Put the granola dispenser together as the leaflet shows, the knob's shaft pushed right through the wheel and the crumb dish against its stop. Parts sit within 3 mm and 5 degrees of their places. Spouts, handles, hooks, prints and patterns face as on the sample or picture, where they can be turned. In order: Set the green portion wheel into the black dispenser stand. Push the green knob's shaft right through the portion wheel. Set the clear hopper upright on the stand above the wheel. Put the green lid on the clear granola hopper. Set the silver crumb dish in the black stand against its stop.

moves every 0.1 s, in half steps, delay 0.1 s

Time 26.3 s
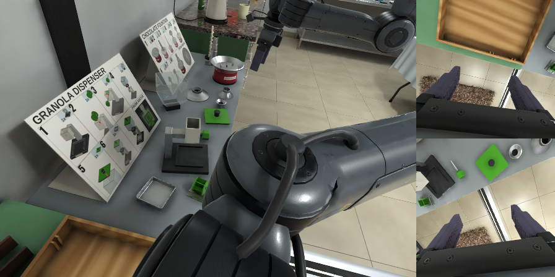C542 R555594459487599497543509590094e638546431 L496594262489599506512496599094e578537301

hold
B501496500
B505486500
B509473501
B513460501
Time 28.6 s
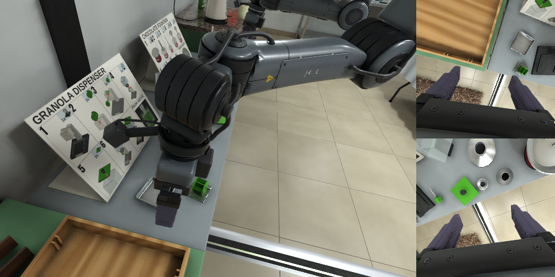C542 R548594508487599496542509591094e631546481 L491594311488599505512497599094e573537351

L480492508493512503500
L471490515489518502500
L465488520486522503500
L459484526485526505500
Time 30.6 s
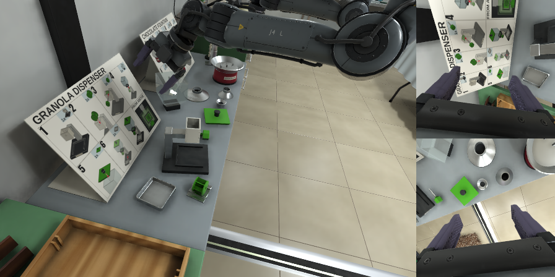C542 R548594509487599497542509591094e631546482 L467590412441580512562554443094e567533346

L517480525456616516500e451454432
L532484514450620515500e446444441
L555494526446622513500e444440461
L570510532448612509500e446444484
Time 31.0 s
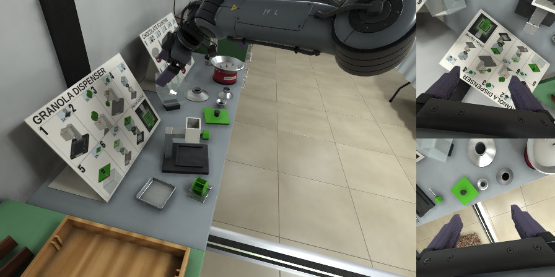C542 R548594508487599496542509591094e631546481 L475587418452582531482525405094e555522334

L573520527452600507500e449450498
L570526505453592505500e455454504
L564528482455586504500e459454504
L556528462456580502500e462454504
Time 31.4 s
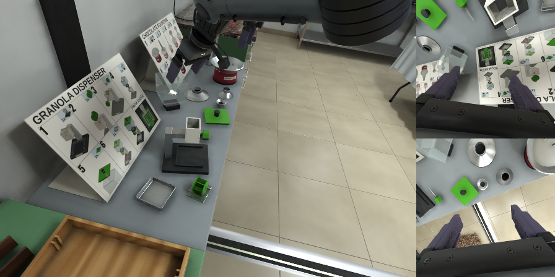C542 R548594508487599497542509591094e631546481 L491593420470591528422493438094e546512334

L549528446457574500500e466454501
L543524435459568497500e470456502
L535518425461560494500e475460502
L526514419462554492500e477462502
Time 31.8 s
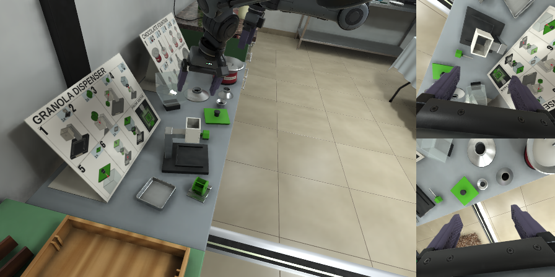C542 R548594508487599497542509591094e631546481 L501599405482598510402483490094e539502334

L522510419465548491500e480464501
L515504422469540492500e484468499
L512500427472534491500e487472498
L509500434477528492500e488476500
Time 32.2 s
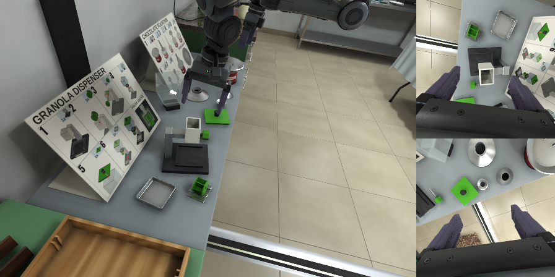C542 R548594508487599496542509591094e631546481 L505600388488599491404491525094e536495334

L507498445481522492500e490480501
L505496456484518495500e493484500
L502496468489514495500
L501498479493508496500
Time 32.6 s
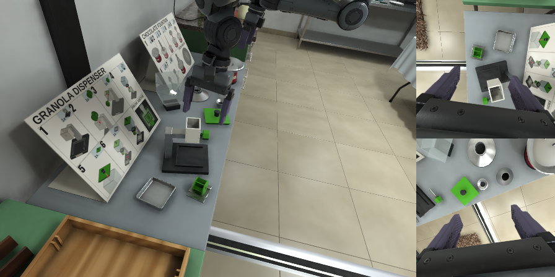C542 R548594508487599496542509591094e631546482 L506599378491598481408499540094e534492333

L501500491
hold
hold
R514486497506498506500 L512518496498500499466
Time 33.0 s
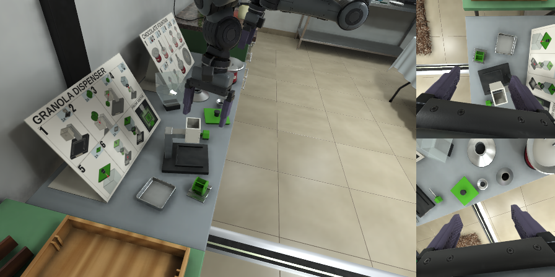C542 R548594508487599496542509591094e631546482 L506599377491598480409500541094e534491333

R529470495511496512500 L523538491
R549460494517496518500 L530544491
R554450495520496520500 L522536493499500502500
R546456492517496518500 L512522493
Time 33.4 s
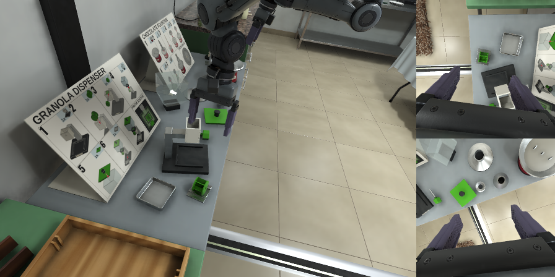C542 R557585507474596508538503592094e648545480 L511607375491597479409501541084e536496333

R531470496513496513500
R513486494
hold
L501500503
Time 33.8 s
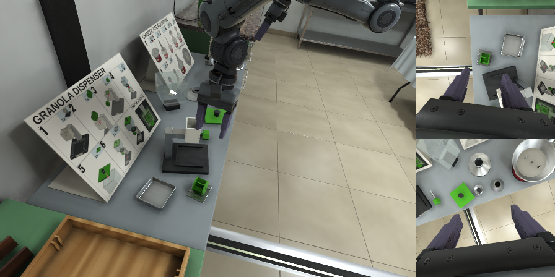C542 R562581507469594513537500593094e654544476 L511608374491597479409501541060e536496333

R500500500
hold
hold
R494498498502496501500
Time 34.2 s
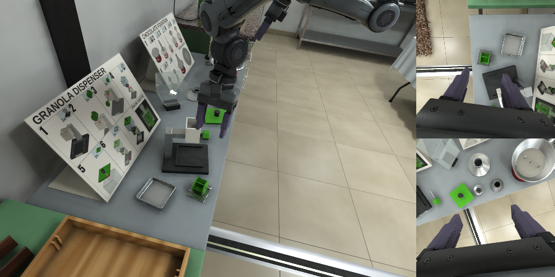C542 R562581507469594512537500593094e654544476 L511608374491597479409501541060e536496333

R483494496505486503500
R468486491509474504500
R452478483516462505500
R438468478523450505500
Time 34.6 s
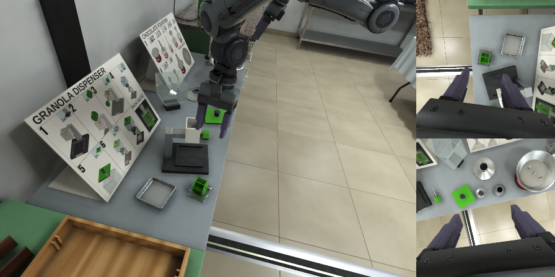C542 R555578505464592513518493598094e652544474 L511608374491597479409501541060e536496333

R424460467529436507500
R414450460537424510500
R407442441544414512500
R404434428552404515500e459502523
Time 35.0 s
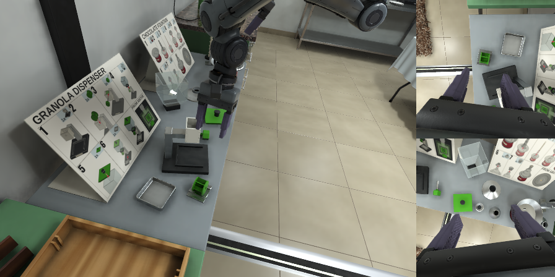C542 R536568495450586514466466588094e645545485 L511608374491597479409501541060e536496333

R404428413559396515500e452500521
R410426396567390518500e451498530
R423430380578384520500e453496536
R443438365584380521500e450492539
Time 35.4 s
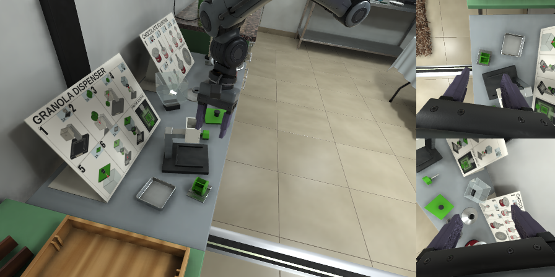C542 R517553474432573506428432510094e633544494 L511609374491597479409501541060e536496333

R462448353590376523500e451488542
R486464350595374526500e452484545
R512482350600372530500e452480545
R534498357601372532500
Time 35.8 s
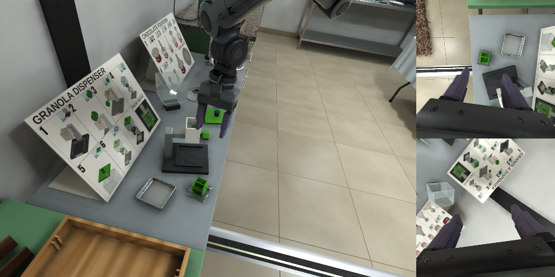C542 R513545442423562485481455413094e621540506 L511608374491597479409501541060e536496333

R548512371600374534500
R558522390600378537500
R564530413596380539500
R565538440594384540500
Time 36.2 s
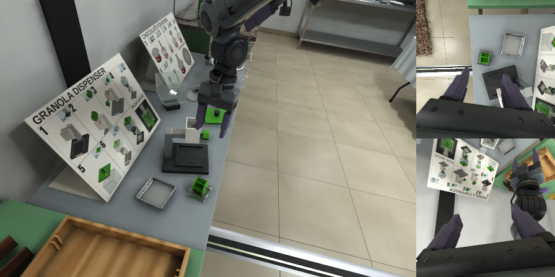C542 R525549418431563463566531431094e606532516 L511608374491597479409500541060e536496333

R566548464590388538500
R561556490587394535500
R557562516582398532500e445444533
R552564537577402529500e449440534
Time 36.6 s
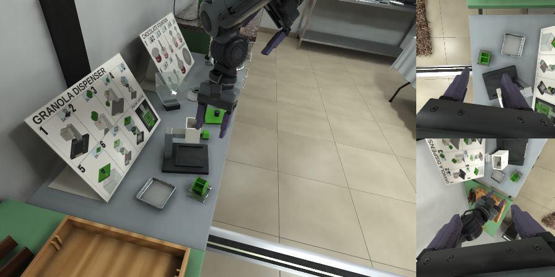C542 R538561415446573458569567528094e594521523 L511608374491597479409501541060e536496333

R545562556573410524500e457442529
R538556570567418518500e463444524
R530550579563426513500e467448521
R526542581557434508500e472452517
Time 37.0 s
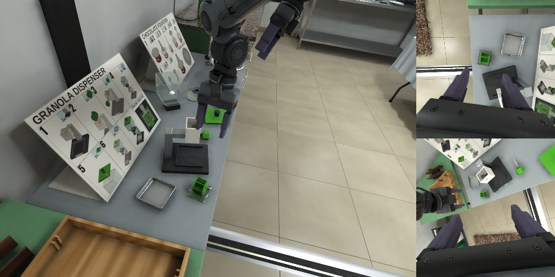C542 R547573430458585469520542589094e586508529 L511608374491597479409500541060e536496333

R520534580550442504500e477458516
R515526576542450501500e481462514
R511520567535460501500e485466512
R508514553527468499500
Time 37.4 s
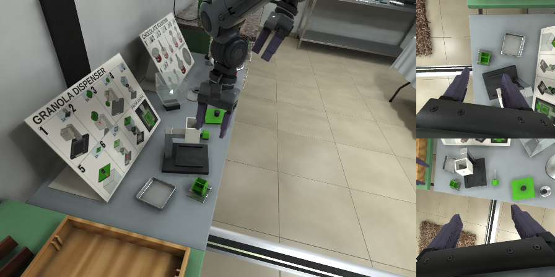C542 R550579446465592484482510598094e582500532 L511608374491597479409501541060e536496333

R505508539520478499500
R502504525513488499500
R502502511506494499500
hold
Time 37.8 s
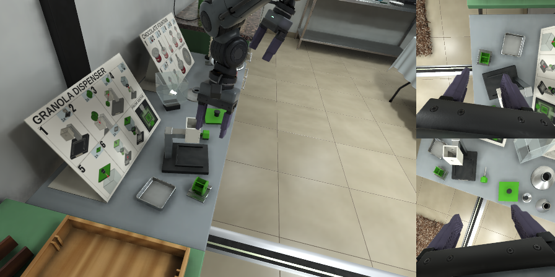C542 R551580452467594490470500595094e581497533 L511608374491597479409501541060e536496333

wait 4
R501500498
hold
hold
hold
R500504500 L500504500
R500514500e497514498 L500514500e497510501
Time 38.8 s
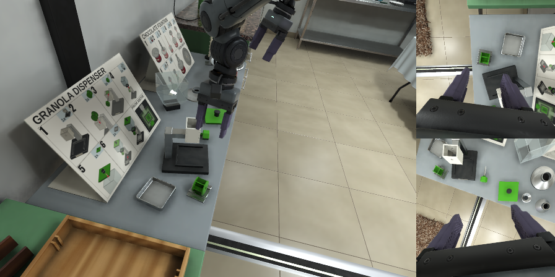C542 R551580452467594490470500595094e581497533 L511609374491597479409501541060e536496333

R500528500e497530498 L500528500e498526499
R500540500e498542499 L500540500e501540498
R500550500e503546499 L500550500e502546501
R500556500e503550499 L502556501e502550504
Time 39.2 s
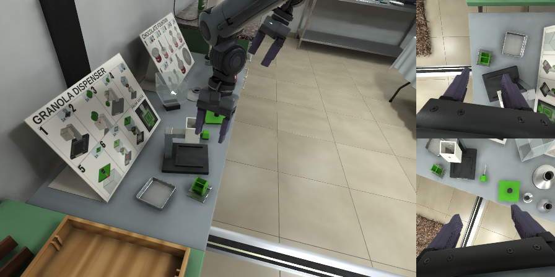C542 R551588452468594490470500595094e581506533 L511616374491597479409500541060e536505333

R500548500e501546498 L502548501e502546501
R500544500e500544500 L498544499e501542498
R498544499e500544500 L498542499e501542498
R500542500e500542500 L501540498e501540498
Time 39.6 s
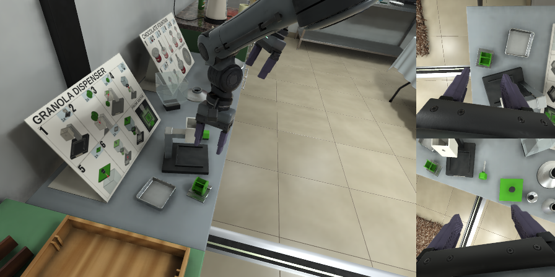C542 R551599452468594490470500595094e581516533 L511627374491597479409500541060e536515334

R500538500e500540500 L500540500e501538498
R499536502e500538500 L498538499e500538500
R499538502e500538500 L500538500e501538498
R500536500e498538499 L502536501e499538497
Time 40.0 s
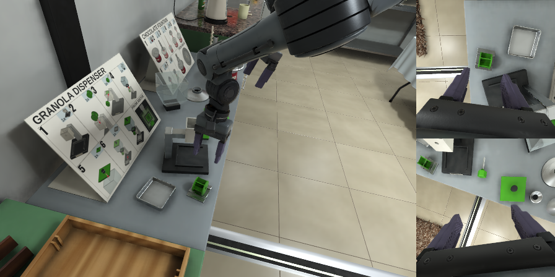C542 R551608452468594490470500595094e581524533 L511636374491597479409501541060e536523334

R500528500e494536498 L500528500e499534494
R500514500 L500514500
hold
hold
